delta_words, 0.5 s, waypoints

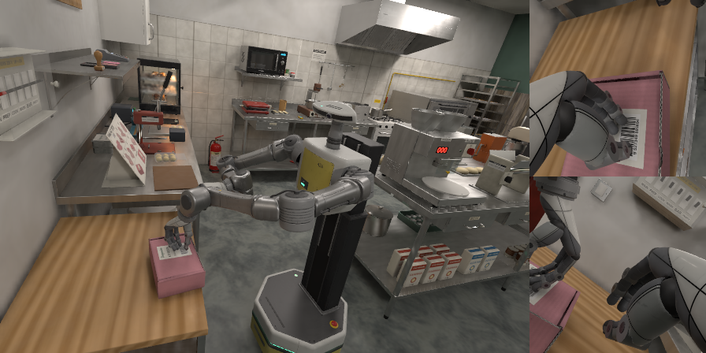R -206 624 1012, -52 81 -27, -73 -58 -37, 20, tips 16 32 134, 25 68 136, 7 68 135, -11 69 131. L -219 691 848, 19 98 -11, 87 -22 -45, 21, tips 16 -35 134, 25 -75 137, 7 -70 138, -11 -66 132. Base. Camera 785, 5 40 91, 99 -13 0

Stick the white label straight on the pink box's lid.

R left 19 up 20 away 50 tipright 1t500500500m500500500r500500500 L right 22 down 12 near 9 cw 1 tipright 2 close 3t500499500i503502500m500505498 B500500500
